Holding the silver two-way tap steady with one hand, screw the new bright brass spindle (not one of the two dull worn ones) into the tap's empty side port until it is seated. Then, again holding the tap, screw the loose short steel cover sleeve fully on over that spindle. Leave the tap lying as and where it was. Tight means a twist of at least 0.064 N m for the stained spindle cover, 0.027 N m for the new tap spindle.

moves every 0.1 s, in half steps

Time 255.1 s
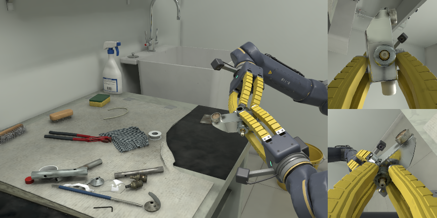C521 R549569419477536410467585542012e641581485 L552571412473479594465411470038e582583271

hold
R500498498
R499498498
hold
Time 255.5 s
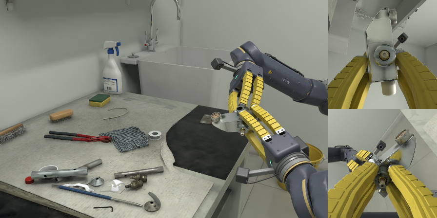C521 R549569419477536410467585542012e640581485 L552571412473479594465411470038e582583271

R498500500
R500502500
R502502500
hold
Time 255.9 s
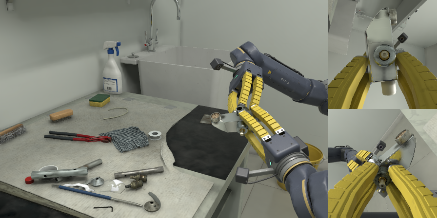C521 R549569419477536409467585542012e641581485 L552571412472479594465411470038e582583271

hold
hold
R500500500491514469500
R500500500481528434500
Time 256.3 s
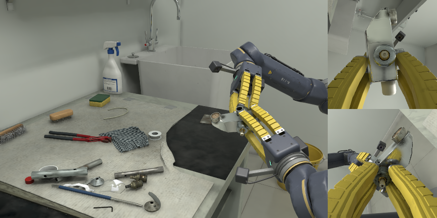C521 R549569419477536409485591540012e641581486 L551571412473479594465411470038e582583271

R500500500476534412500e504478536
R500500500475538401500e501474539
R500500500474540397500e500470541
R502500500474542397500e500468543
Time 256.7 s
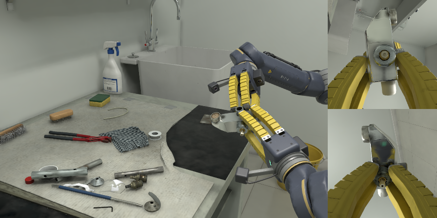C521 R549569419477535409560579515012e641575495 L551571412473479594465411470038e582583271

R502500500474542397500e498466541
R500500500472540394500e496466540
R500500500472540394500e495464538
R500500500474542395500
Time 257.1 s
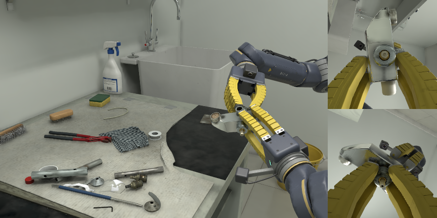C521 R549569419477535409597511480012e640568504 L551571412473479594465411470038e582583271

R502500499474540397500
R500500500474540397500
R500500500472540394500
R500500500474542395500
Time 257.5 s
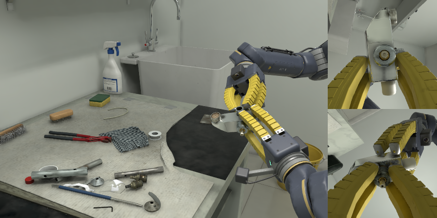C521 R549569419477536409565436459012e638559512 L551571412473479594465411470038e582583271

R500500500474542397500
R500500500472540396500
R500502500472540396500
R500500500474540397500
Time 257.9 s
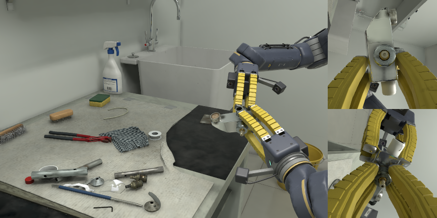C521 R549569419477535409487407467012e636550518 L551571412472479594465411470038e582583271

R502500499474540395500
R500500500474542395500
R500500500474542397500
R500500500472540396500
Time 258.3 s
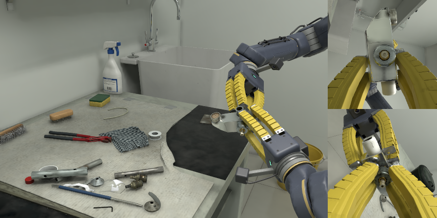C521 R549569419477536410418443499012e632541523 L551571412473479594465411470038e582583271

R500500498472540394500
R500500498474540395500
R502500500474540397500
R500500500475540401500
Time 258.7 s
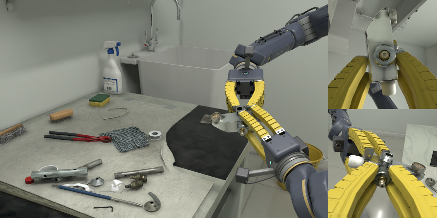C521 R549569419477535409405511528012e627531527 L552571412472479594465411470038e582583271

R500500500479534417500
R500500500485524437517
R500502500490514465500
hold
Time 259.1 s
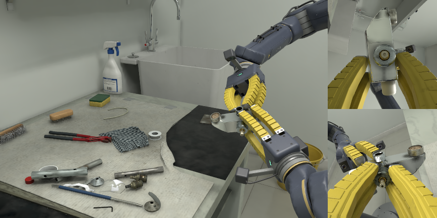C521 R549569419477535409429557541012e624525528 L551571412473479594465411470038e582583271

hold
hold
hold
R500498500503498505500
